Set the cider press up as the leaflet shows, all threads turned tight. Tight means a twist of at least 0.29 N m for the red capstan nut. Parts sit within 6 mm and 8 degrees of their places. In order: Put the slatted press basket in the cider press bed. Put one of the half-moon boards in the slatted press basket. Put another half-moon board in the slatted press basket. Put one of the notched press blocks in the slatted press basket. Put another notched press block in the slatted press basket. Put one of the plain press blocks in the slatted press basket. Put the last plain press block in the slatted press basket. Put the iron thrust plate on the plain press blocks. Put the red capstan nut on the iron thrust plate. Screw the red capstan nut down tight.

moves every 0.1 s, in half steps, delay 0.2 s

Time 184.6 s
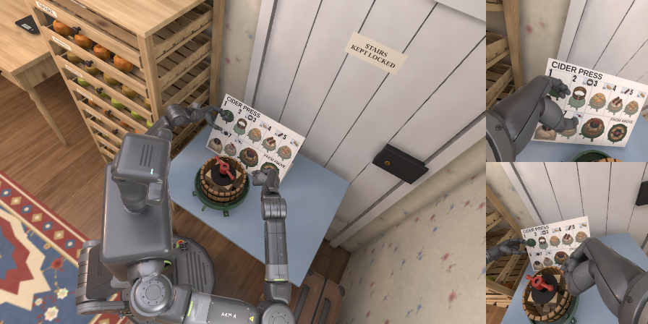C556 R543729387446560559573500568000t521544580i518546624m506544574r490540566l478539560e549718266 L509750462579558481475503403053t515487624i524419626m506420625r490460566l479461559e412771414

hold
hold
hold
Rt500501507i499510503m500500504r500500501
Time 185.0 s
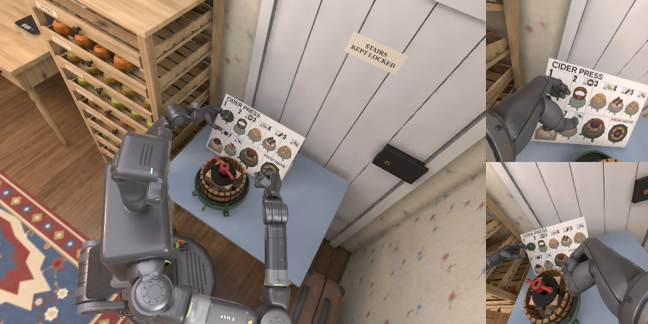C556 R544729386445557561575500567000t521544580i517547624m506544574r490540566l478539560e548721263 L509750463579558481475503403053t515487624i524419626m506420625r490460566l479461559e412771414

Rt498493527i498526505m499501520r500499513l501498505
Rt496470542i500545503m498522542r499508537l501500526
Rt494447535i503543499m498555545r497544553l497525546
Rt496452518i503530496m499554530r498561543l492559540
Rt498469502i504519496m500539510r499553519l492561519
